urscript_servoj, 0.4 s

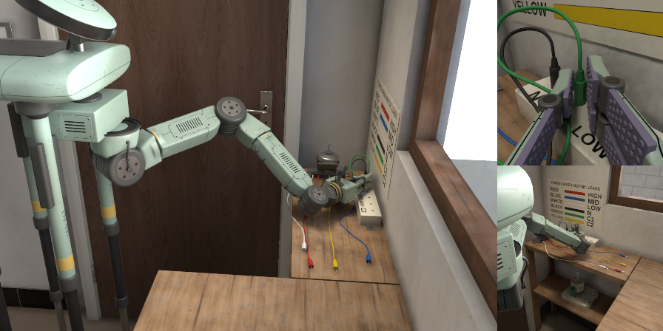R joints -50 103 125 90 -13 -83 56, 909 311 63, 63 78 -5, 78 -63 0, 12. Torso joints 589. Base. Camera 777 -1150 769, -15 89 -42, 99 17 1
servoj([-0.8673, 1.7960, 2.1775, 1.5786, -0.2355, -1.4443, 0.9749])
rq_move(230)
set_torso([0.589])
set_base([0.000, 0.000, 0.0000])

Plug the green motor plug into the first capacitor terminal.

servoj([-0.8678, 1.7985, 2.1769, 1.5819, -0.2306, -1.4502, 0.9726])
rq_move(198)
